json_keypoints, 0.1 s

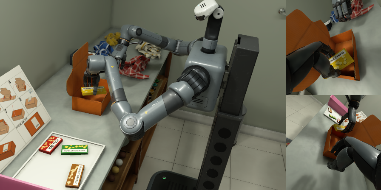R 519 -151 936, -1 -1 -100, 20 98 -1, 34, tips 17 22 123, 26 72 125, 6 72 124, -15 72 121. L 561 106 926, 0 0 -100, -59 81 0, 52, tips 17 -12 123, 27 -80 125, 6 -81 125, -16 -81 121. Base. Camera 6 1368 1723, 20 -84 -51, -95 -29 11
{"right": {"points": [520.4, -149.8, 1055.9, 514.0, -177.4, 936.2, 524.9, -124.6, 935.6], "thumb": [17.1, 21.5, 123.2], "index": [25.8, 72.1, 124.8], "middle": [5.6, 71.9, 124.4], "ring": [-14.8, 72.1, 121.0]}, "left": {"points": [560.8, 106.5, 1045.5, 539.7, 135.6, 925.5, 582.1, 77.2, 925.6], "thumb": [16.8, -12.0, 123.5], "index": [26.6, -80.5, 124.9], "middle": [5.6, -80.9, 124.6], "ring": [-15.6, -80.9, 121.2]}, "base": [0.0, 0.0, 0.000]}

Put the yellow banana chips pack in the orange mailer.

{"right": {"points": [520.4, -150.1, 1055.9, 513.9, -177.6, 936.2, 524.9, -124.7, 935.6], "thumb": [16.8, 21.2, 123.8], "index": [26.1, 72.3, 124.8], "middle": [5.6, 71.9, 124.5], "ring": [-15.1, 72.0, 121.1]}, "left": {"points": [571.9, 44.5, 1043.8, 563.1, 70.8, 923.5, 582.3, 16.5, 924.1], "thumb": [18.0, -30.9, 120.8], "index": [25.7, -69.1, 123.8], "middle": [5.6, -75.0, 123.6], "ring": [-15.7, -78.4, 121.0]}, "base": [-0.1, 0.0, 0.000]}
